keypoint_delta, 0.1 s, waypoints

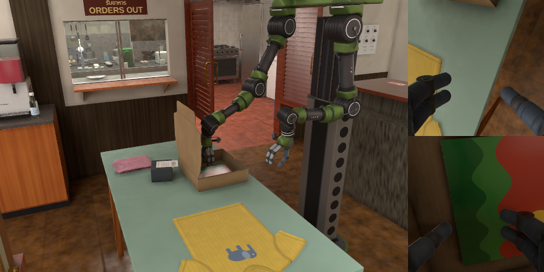R 3 754 1657, 5 99 -13, 38 -14 -92, 58, tips 0 -38 145, 12 37 147, -12 37 146. L 323 660 1418, -44 87 -20, 73 48 49, 60, tips 0 39 145, 12 -38 147, -12 -38 147. Base. Camera 805, -1 34 94, 100 2 0

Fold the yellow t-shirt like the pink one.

R499470501504500494500500502t500502500i500499500m500498500 L498499478488495514520509494t500497500i500503500m500503500 B500500500
